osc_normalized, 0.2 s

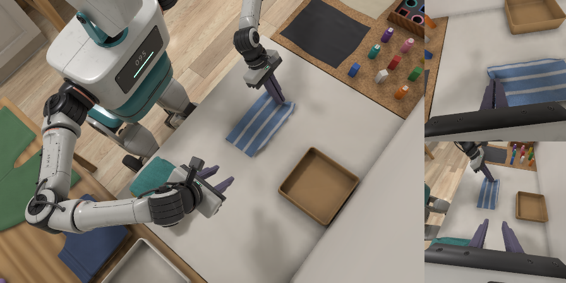R 522 -170 200, 7 57 -82, 99 -14 -1, 39. L 518 191 18, 54 -7 -84, -13 -99 0, 4. Base. Camera 692 -330 1065, -26 25 -93, 85 52 -10

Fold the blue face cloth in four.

[0.000, 0.000, 0.000, 0.000, 0.000, 0.000, 0.39, -0.001, -0.012, 0.081, 0.000, 0.000, 0.000, 1.00, 0.000, 0.000, 0.000]
